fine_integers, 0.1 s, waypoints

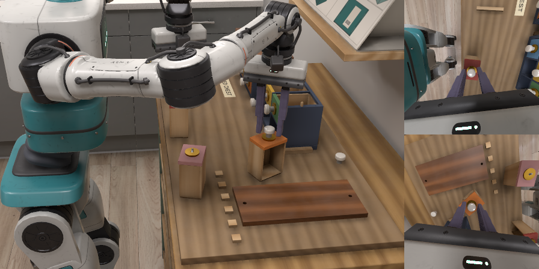R 512 -201 145, 0 0 -100, -92 40 0, 35. L 324 18 145, 0 0 -100, 98 19 0, 35. Base. Camera 225 -1178 724, 11 85 -51, 99 -12 2
51178,-20050,14455,17195,-26285,-64,3486,32422,1764,14507,-19972,-24215,-34,3491,0,0,0

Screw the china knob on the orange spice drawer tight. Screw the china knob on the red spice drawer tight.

51181,-20047,14447,25451,-18471,-1,3486,32387,1718,14459,-10174,-29695,-9,3490,-2,0,-4
